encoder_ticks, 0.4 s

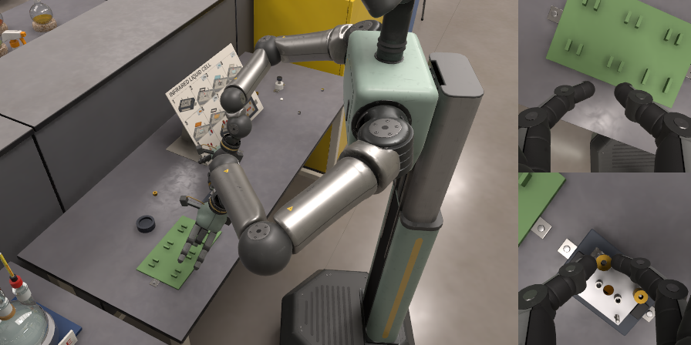R joints 67 33 -87 110 -70 -41 -133, 522 -69 84, 40 14 -91, 34 -94 1, 12, tips 0 -16 145, 23 95 136, 0 13 147, -23 91 138. L joints 79 51 -95 123 -69 -38 -120, 518 196 132, 45 -4 -89, -9 -100 0, 17, tips 0 18 145, 23 -102 129, 0 -17 146, -23 -102 129. Torso joints 794. Base. Camera 284 1030 1146, 6 -74 -67, -100 -8 0
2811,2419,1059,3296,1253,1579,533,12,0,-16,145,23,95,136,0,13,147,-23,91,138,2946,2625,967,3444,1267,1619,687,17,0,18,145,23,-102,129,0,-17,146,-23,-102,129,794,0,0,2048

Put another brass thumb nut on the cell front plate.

2798,2417,1049,3298,1270,1558,527,0,0,-13,144,23,96,135,0,7,144,-23,91,138,2946,2625,967,3444,1267,1619,687,18,0,19,145,23,-102,130,0,-17,146,-23,-102,129,794,0,0,2048
